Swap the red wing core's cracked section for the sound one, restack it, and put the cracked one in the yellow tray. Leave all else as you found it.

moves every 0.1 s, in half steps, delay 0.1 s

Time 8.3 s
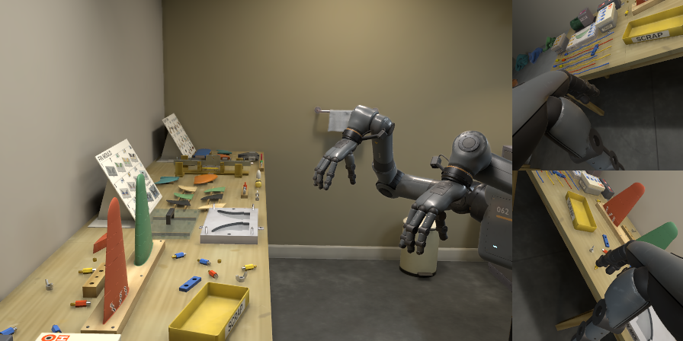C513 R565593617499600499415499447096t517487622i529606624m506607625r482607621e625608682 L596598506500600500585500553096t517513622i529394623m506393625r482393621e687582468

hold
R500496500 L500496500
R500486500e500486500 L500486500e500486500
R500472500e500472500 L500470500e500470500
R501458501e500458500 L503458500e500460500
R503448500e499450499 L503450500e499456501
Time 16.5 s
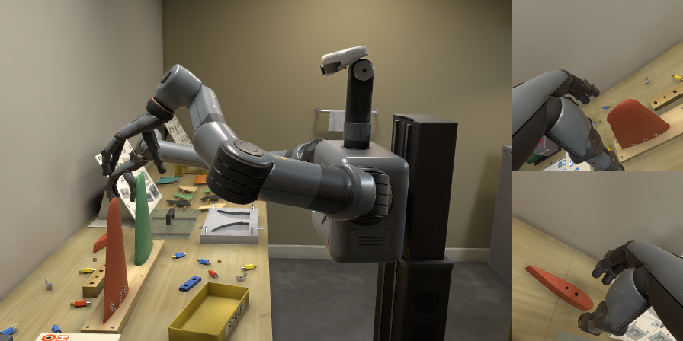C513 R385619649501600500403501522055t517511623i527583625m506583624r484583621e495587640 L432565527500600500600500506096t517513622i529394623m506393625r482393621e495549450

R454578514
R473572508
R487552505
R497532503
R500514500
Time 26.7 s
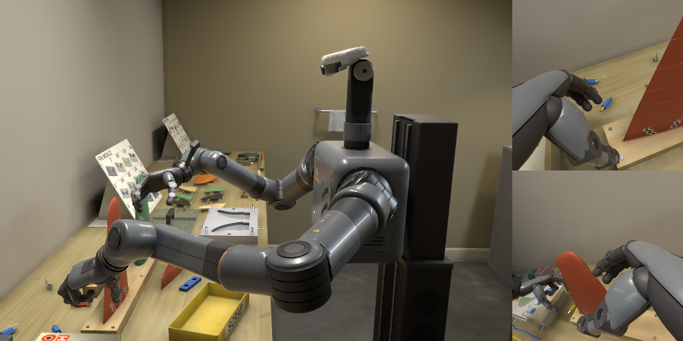C513 R432590556506543410400496492062t517507624i527586625m506586625r484586621e520613647 L417629493500591542600500501069t517496624i527410625m506410624r487460567e519583424

R410498458 L499500499
R416522458
R448538450
R482546444
R498538453
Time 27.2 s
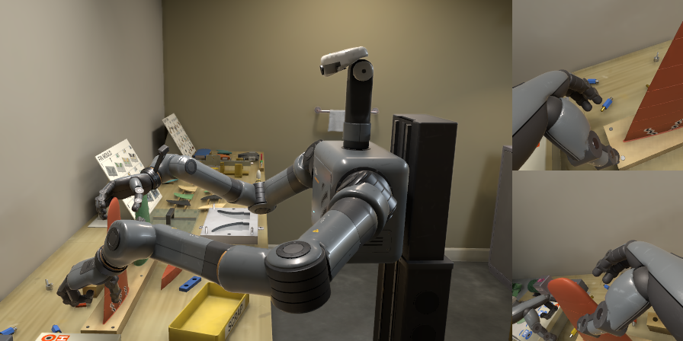C513 R415596542507542410400497491062t517507624i527586625m506586625r484586621e506613635 L417629493500591542600500501069t517496624i527410625m506410624r487460567e519583424

R501524470
R501510487
hold
R501500501499500501500
hold
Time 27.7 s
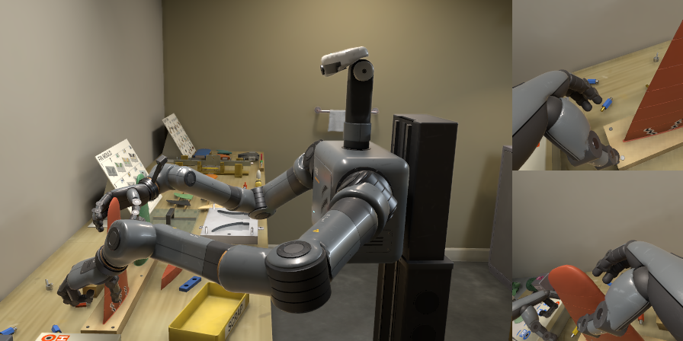C513 R415599538506542410400496492062t517507624i527586625m506586625r484586621e506615633 L417629493500591542600500501069t517496624i527410625m506410624r487460567e519583424

hold
R500502494t500503500i500498500m500497500r500497500
R501504490t500508500i499493500m500492500r501492500
R504504484500502500500t500501500i500500499m500499500r501494500
R505502480t500508500i500496500m500498500r500495500
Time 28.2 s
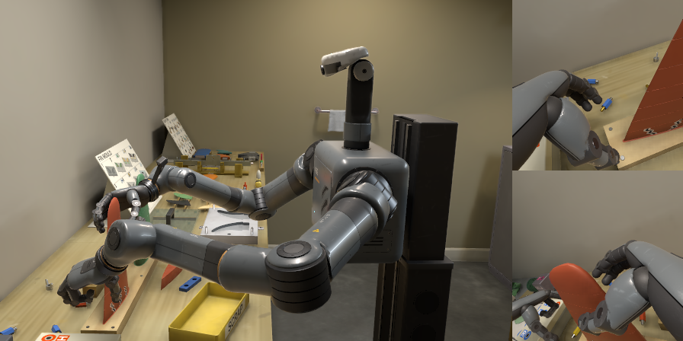C513 R416599537505542409400496492052t517512624i527582625m506581625r484580621e506616632 L417629493500591542600500501069t517496624i527410625m506410624r487460567e519583424

R504502482500502500500t500501500m500497500
R501502487500502500500t500504500i500495500m500495500r500496500
R501502493t500504500i500495500m500495500
Rt500508499i500495499m500498499
Rt501519496i499490498m500495498
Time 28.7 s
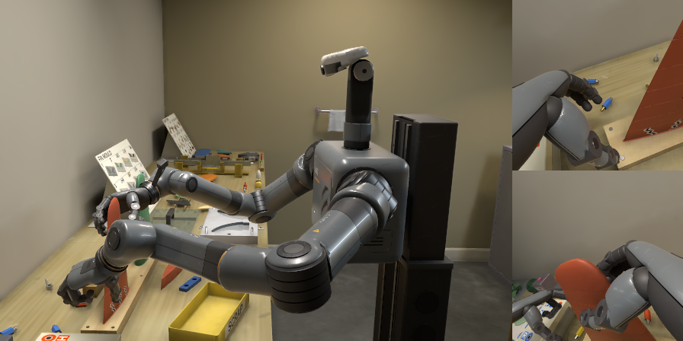C513 R416600533504542409400496493040t517519624i526576625m506576624r485576621e506617630 L417629493500591542600500501069t517496624i527410625m506410624r487460567e519583424

Rt500502500i500498500m500499500
Rt501503501i499495501m500494501r499508500
Rt503511501i499495501m500494502r499512501
Rt504519496i499488497m500489496r499512500
Rt504521495i499488497m500489496r499511499
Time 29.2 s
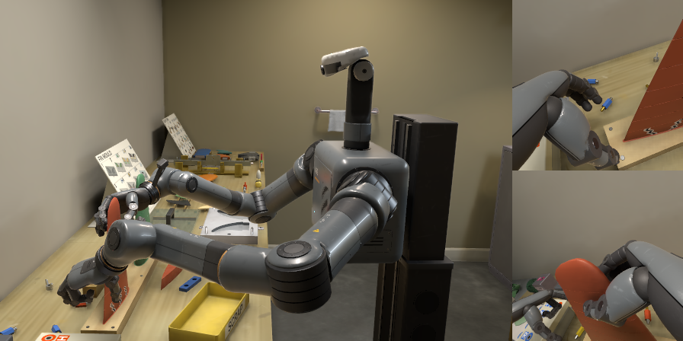C513 R416600533504542409400496493016t519534623i525565624m506567624r484587622e506618630 L417629493500591542600500501069t517496624i527410625m506410624r487460567e519583424

Rt504524490i499489496m500489495
Rt504524491i499489496m500489495
hold
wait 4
R499496501
R499494501499498499500
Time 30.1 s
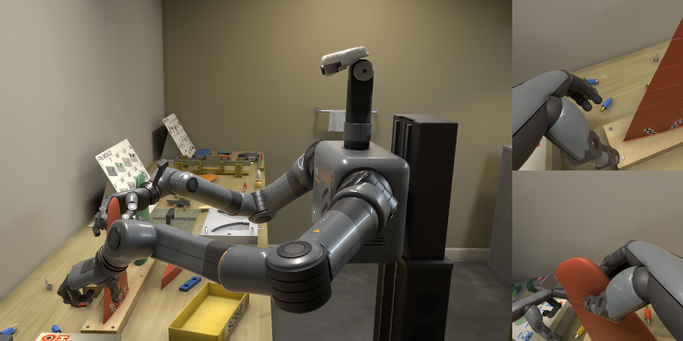C513 R416600533504542409400496493012t520535623i525564623m506564622r483594621e506618630 L417629493500591542600500501069t517496624i527410625m506410624r487460567e519583424

R499492501497496500500
R499492501
R499490501499496501500
R499486501
R500484500
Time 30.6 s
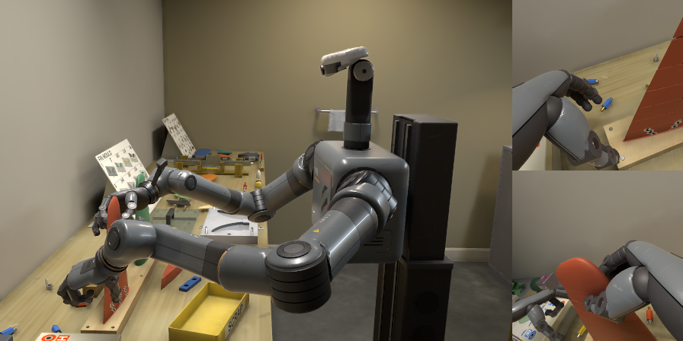C513 R416599533508541409401496490012t520535623i525564623m506564622r483594621e505616630 L417629493500591542600500501069t517496624i527410625m506410624r487460567e519583424

R501484501
R501482501
R500482500499500499500
R499484501
R500490503
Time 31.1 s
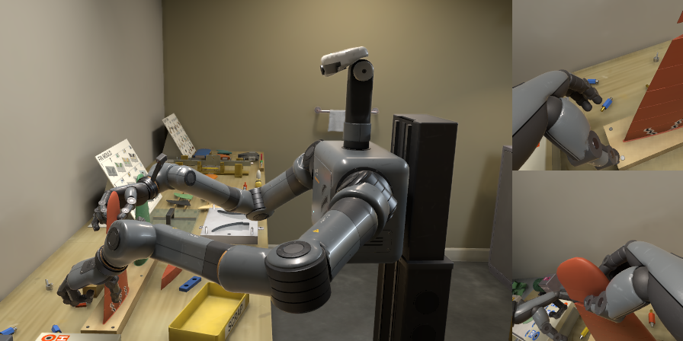C513 R416595533508540409401496490012t520535623i525564623m506564622r483594621e504615630 L417629493500591542600500501069t517496624i527410625m506410624r487460567e519583424

R499494501
hold
hold
hold
R499502501t501512496i500494498m500495498
Rt499500500i500499500m500499500
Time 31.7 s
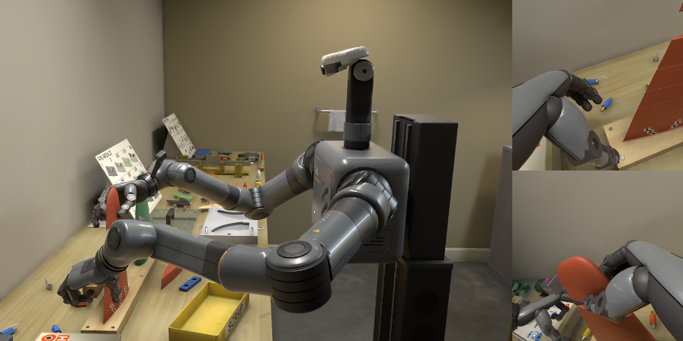C513 R416594533508540409401496490012t521535623i525564623m506564622r483594621e503615630 L417629493500591542600500501069t517496624i527410625m506410624r487460567e519583424

R500504500t500499500i500501500m500501500r500501500
R500506500t500499500i500502500m500502500r500502500
R500510500t500499500i500503500m500502500r500503500
R500516500t500498500i500503500m500503500r500504500
R500528500t499487500i501509501m500510501r499508500
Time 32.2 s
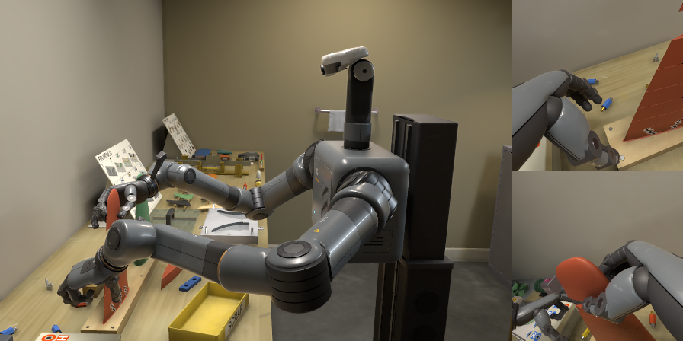C513 R416595534508540409401496490018t520532624i525567623m506566622r483596621e504615630 L417629493500591542600500501069t517496624i527410625m506410624r487460567e519583424

R500540500501502501500t497484499i501509501m500510502r499506500
R503554500503504500500t497489500i501506501m500506502r500502500
R503560500t498496500i500501500r500497500
R500556500500504500500r500496500
R500548500r500496500e514510500
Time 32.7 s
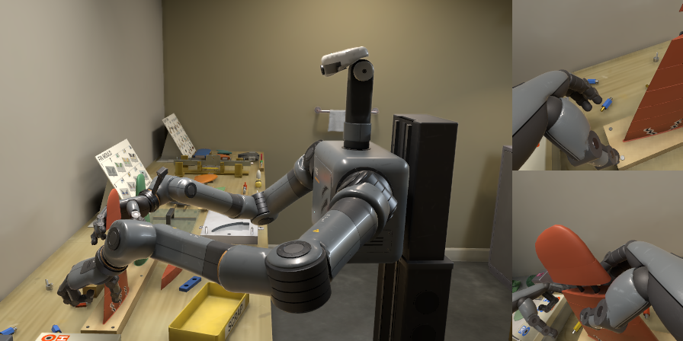C513 R416608534506542409400496492042t517517624i526576624m506576624r483600621e509621629 L417629493500591542600500501069t517496624i527410625m506410624r487460567e519583424

R500534500503502500500r500496500e510504501
R500520500i500501500r500496500
R501508499r500495500
Rr500495500
Rr500496500
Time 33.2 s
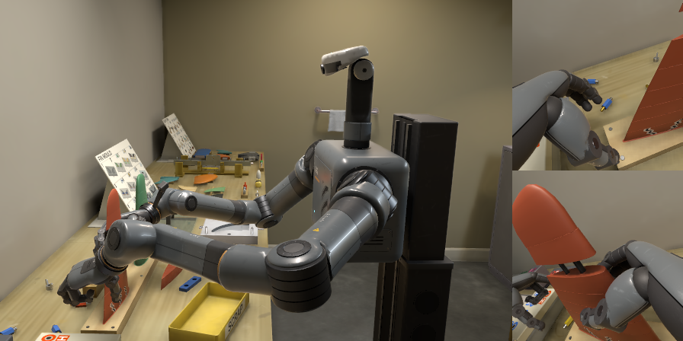C513 R416615534504543410400496493042t517518624i526576624m506576625r483593621e510621629 L417629493500591542600500501069t517496624i527410625m506410624r487460567e519583424

Rr500496500
Rr500496500
Rr500495500
Rt501512500i499495501m500494501r500505500
Rt502518500i499488498m500489497
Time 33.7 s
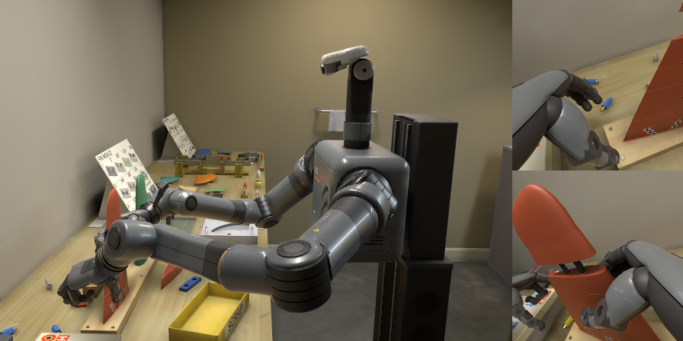C513 R416615533504543410400496493041t517518624i526576624m506576625r484587621e510621629 L417629493500591542600500501069t517496624i527410625m506410624r487460567e519583424

Rt503522496m500489496
Rt504523494i499488497m500489496
Rt504524492i499489496m500489495
Rt504524492
hold
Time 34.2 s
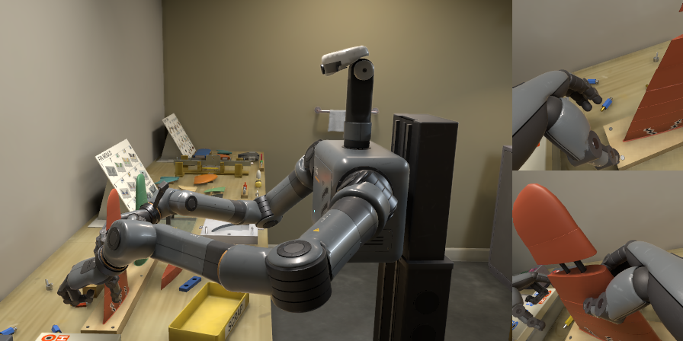C513 R416615533504543410400496493018t519532624i525566623m506566622r483594621e510621629 L417629493500591542600500501069t517496624i527410625m506410624r487460567e519583424

hold
hold
hold
R499496501497500500500
R499492501497498500500
R499484501497496500500
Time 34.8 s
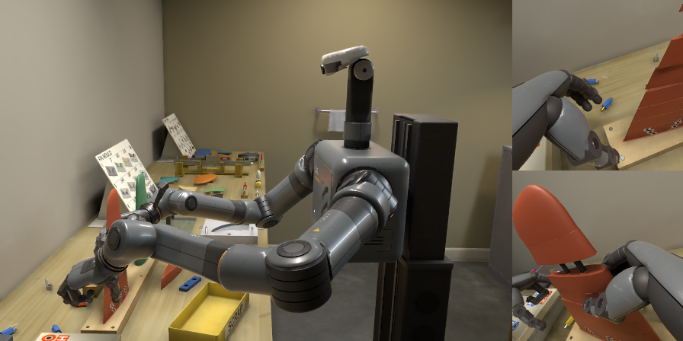C513 R416615533505542409400496492018t520532624i525566623m506566622r483594621e510621629 L417629493500591542600500501069t517496624i527410625m506410624r487460567e519583424

R499478501497494500500
R499472501497496500500
R501468501
R501464501
R499464501
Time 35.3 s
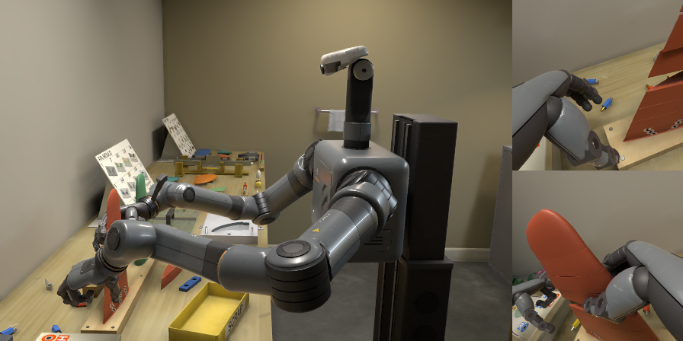C513 R416608533508540409401496490018t519532624i525566623m506566622r483594621e508619630 L417629493500591542600500501069t517496624i527410625m506410624r487460567e519583424

R499462501
R501464501
R501464501
R500464503
R500466503
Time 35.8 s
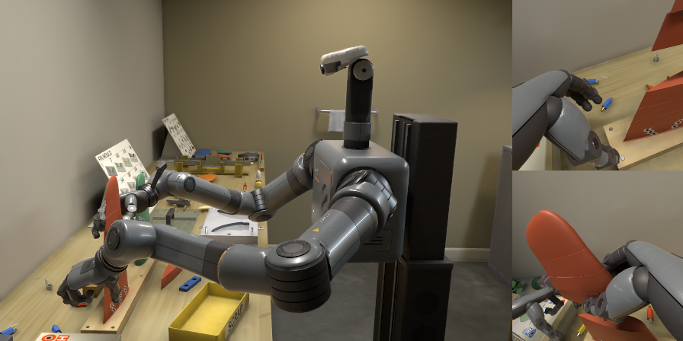C513 R416599533508540409401496490018t519532624i525566623m506566622r483594621e505616631 L417629493500591542600500501069t517496624i527410625m506410624r487460567e519583424

R500468503
R500474503
R500484503
R500494503
hold
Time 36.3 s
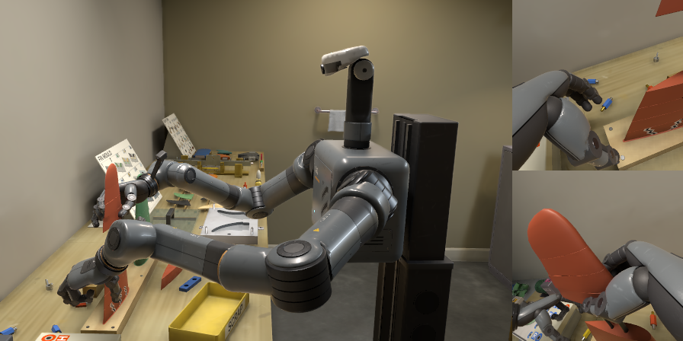C513 R416594534508540409401496490018t520532624i525566623m506566622r483594621e503614631 L417629493500591542600500501069t517496624i527410625m506410624r487460567e519583424

R499500501
hold
R500502500t502518494i499492497m500493497
R500504500t501506498i500497499m500497499
Rt500499500i500501500m500501500
R499504501t500499500i500501500r500502500
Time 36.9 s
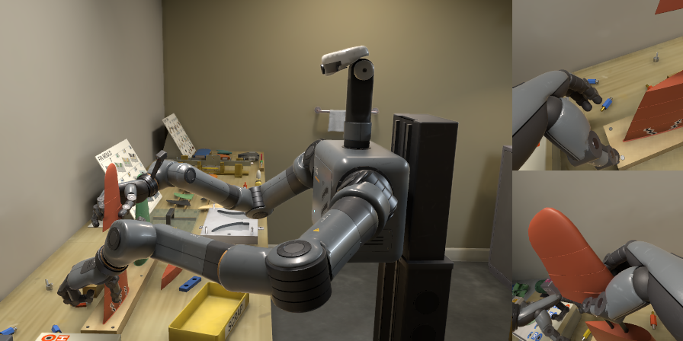C513 R416594534508540409401495490019t520530624i525567622m506566622r483594621e504614630 L417629493500591542600500501069t517496624i527410625m506410624r487460567e519583424

R500506500t500499500i500502500m500502500r500503500
R500510500t500499500i500502500m500502500r500503500
R500518500t499493500i501506501m500506501r500505500
R500532500t498483499i501512502m500512502r499509500
R501548499500502500500t498486499r499506500
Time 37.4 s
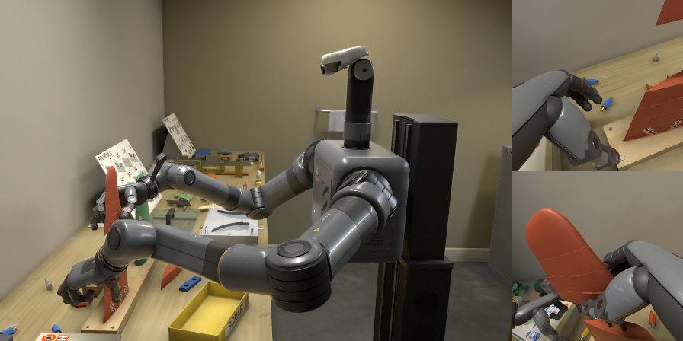C513 R416597534508540409401496490031t520525624i526572623m506572623r483599621e505616630 L417629493500591542600500501069t517496624i527410625m506410624r487460567e519583424

R501564499t498493499m500505501r500501500
R501576499500502500500i500501500m500500501r500497500
R501584499501502499500i500498500r500496500
R500586500503502500500r500496500
R499586499501502501500i500499500r500496500
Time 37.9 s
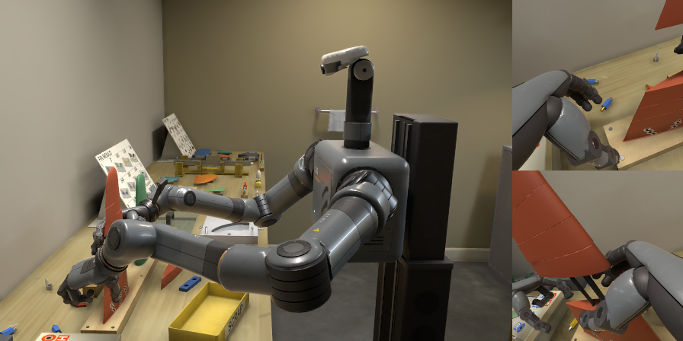C513 R416616533506541409400496491048t517514623i527579624m506579625r483600621e511622629 L417629493500591542600500501069t517496624i527410625m506410624r487460567e519583424

R500582497500504500500r500496500e517518494
R501570499m500501500r500496500e513514495
R500554500r500495500
R500538500r500495500
R500524500503502500500r500496500
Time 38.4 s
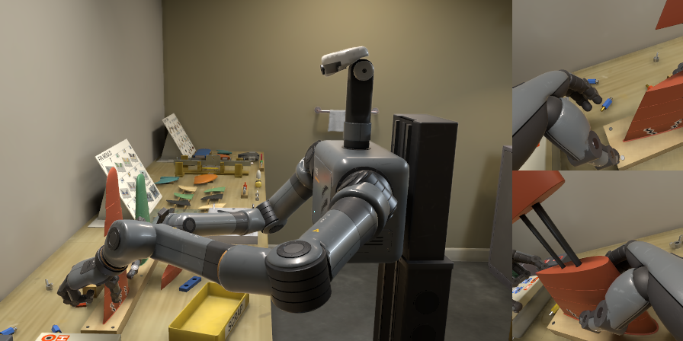C513 R416635533505541409400496493048t517514623i526579624m506579625r483593621e514626628 L417629493500591542600500501069t517496624i527410625m506410624r487460567e519583424

Rr500496500
R501502499500500500500r500496500
Rr500495500
Rr500495500
Rt501507500i499493500m500493500r499507500
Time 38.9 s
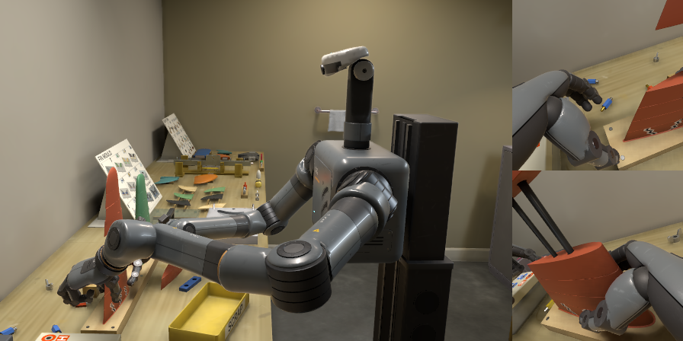C513 R416637533504542409400496494048t517514623i526579624m506579625r484586621e514626627 L417629493500591542600500501069t517496624i527410625m506410624r487460567e519583424

Rt502514501i499495501m500494502
Rt503521498i499488498m500489497
Rt503522496i499488497m500489496
Rt504524494i499488497m500489496 L500500500
Ri499489497m500489496
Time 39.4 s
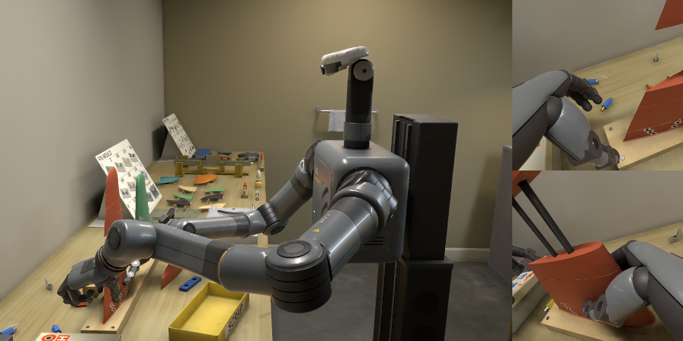C513 R416637533504542409400496494026t519527624i526570624m506570623r483594621e514626627 L417629493500591542600500501069t517496624i527410625m506410624r487460567e519583424

Ri499489497
Rt503523494
hold
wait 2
R499496501
R499490501497498500500
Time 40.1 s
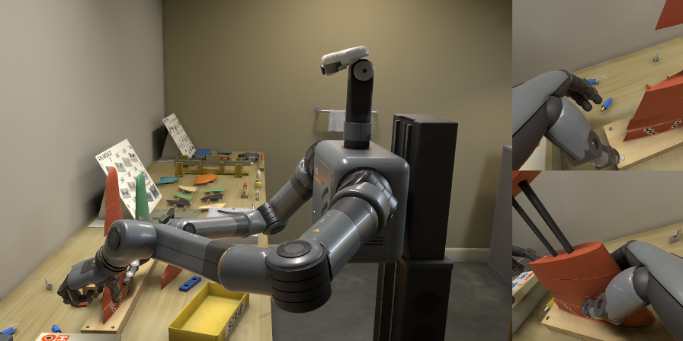C513 R416637533504542409400496493025t520528625i526569624m506569623r483594621e514626627 L417629493500591542600500501069t517496624i527410625m506410624r487460567e519583424

R499478501496494502500
R499466501496494502500
R501450501
R501436501497498500500
R501432501
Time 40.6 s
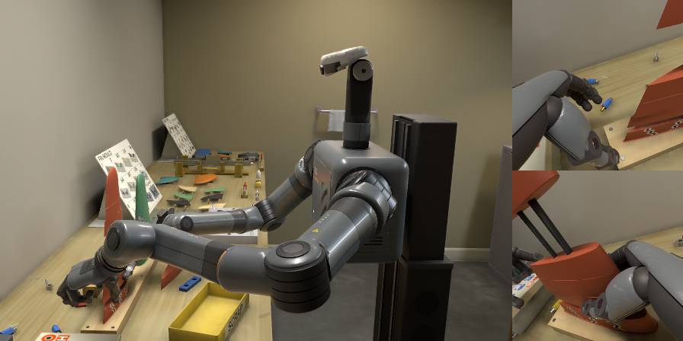C513 R416631533508540409401496490025t519528625i526569624m506569623r483594621e512623629 L416630493500591542600500501069t517496624i527410625m506410624r487460567e519583424

R501434501499500501500
R501446501
R501458501
R501468501
R501474501
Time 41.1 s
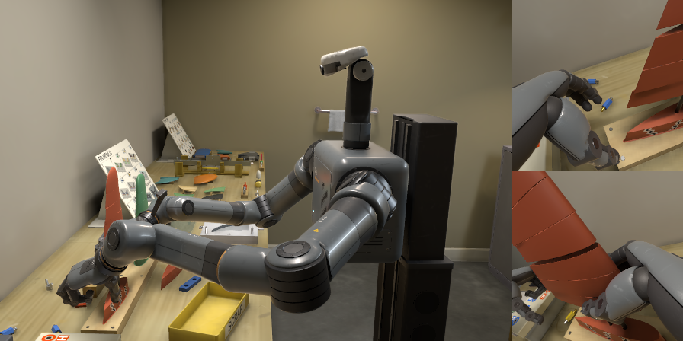C513 R416618533508540409401496490025t519527625i526569624m506569623r483594621e510621630 L416629493500591542600500501069t517496624i527410625m506410624r487460567e519583424

R501472501
R501468501
R501462501
R501454501
R501446501
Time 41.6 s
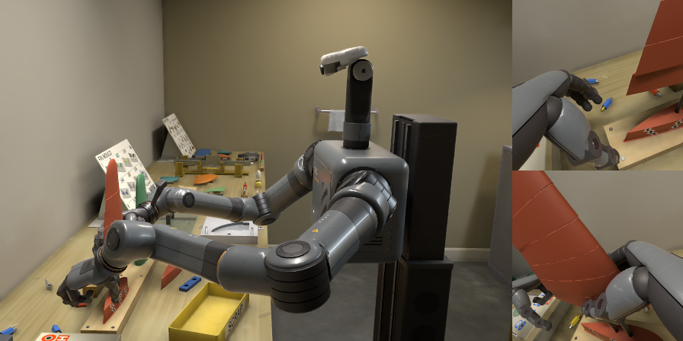C513 R416611533508540409401496490025t519527625i526569624m506569623r483594621e508619631 L416630493500591542600500501069t517496624i527410625m506410624r487460567e519583424

R501442501
R501444501
R501444501
R501450501
R501458501
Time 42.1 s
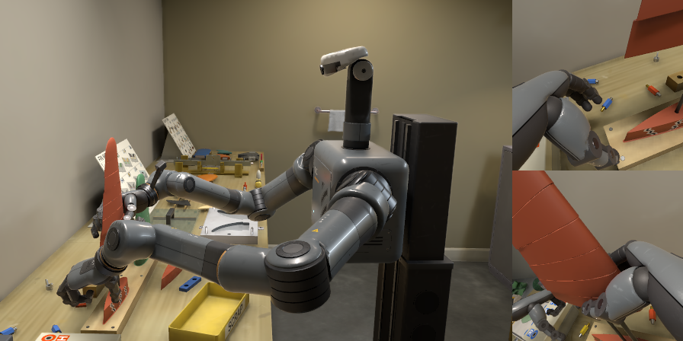C513 R416598533508539408401496490025t519527625i526569624m506569623r483594621e504615631 L416629493500591542600500501069t517496624i527410625m506410624r487460567e519583424

R501472501
R501482501
hold
R500500500
hold
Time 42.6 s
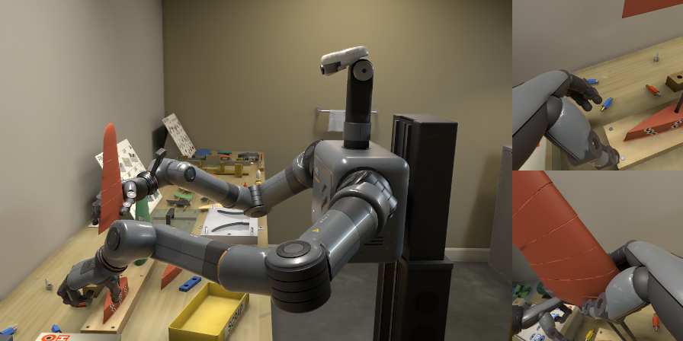C513 R416592533508539408401496490025t520527625i526569624m506569623r483594621e503613631 L417629493500591542600500501069t517496624i527410625m506410624r487460567e519583424

hold
R501498501
R501496501
R500490500499500501500
R500484500
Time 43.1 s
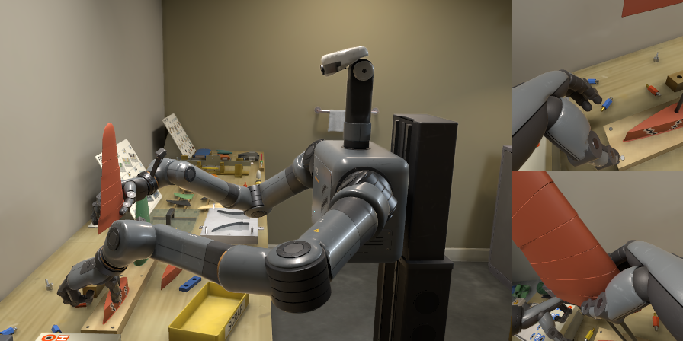C513 R416592533508539408401496490025t520527625i526569624m506569623r483594621e502613631 L417630493500591542600500501069t517496624i527410625m506410624r487460567e519583424

R501480501
R501480501
R500480500
R500478500
R501482501
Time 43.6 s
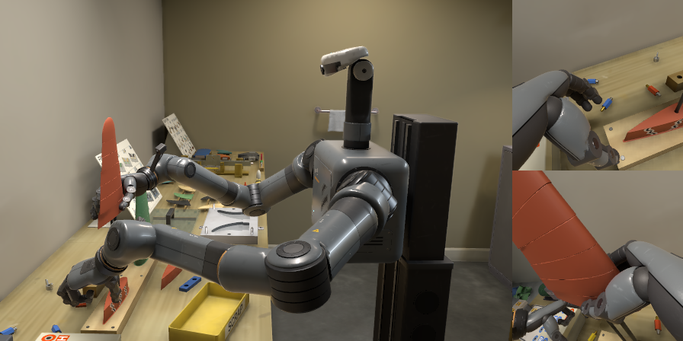C513 R416587533508539408401495490025t520527625i526569624m506569623r483594621e501611630 L417629493500591542600500501069t517496624i527410625m506410624r487460567e519583424

R501490501
hold
hold
R501498499
hold
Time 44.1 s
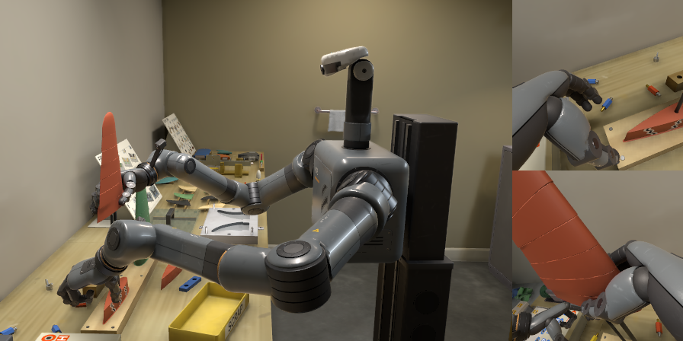C513 R416586533508539408401495490025t520527625i526569624m506569623r483594621e501611630 L417629493500591542600500501069t517496624i527410625m506410624r487460567e519583424

Lt500498500i500503500m500503500
R501496501 L500500503t500496500i500505500m500505500
R501494501 L502502507t500496500m500505500
R501490501 L500504514t500496500i500505500m500505500
R501486501 L502506521t500496500i500504500m500504500
